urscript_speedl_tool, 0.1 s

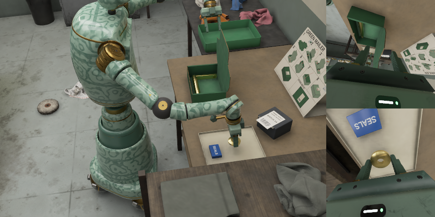R 251 1217 1144, 11 99 0, -5 0 100, 55. L 221 1031 1819, 9 76 -64, 99 -2 12, 60. Base. Camera 1282, -4 66 75, 100 6 0

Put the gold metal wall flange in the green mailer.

speedl(in_tool([0.056, 0.243, -0.083, 0.00, 0.00, 0.00]), a=5) # right
rq_move(151) # right
speedl(in_tool([0.000, 0.000, 0.000, 0.00, 0.00, 0.00]), a=5) # left
rq_move(115) # left
set_base([0.000, 0.000, 0.00])
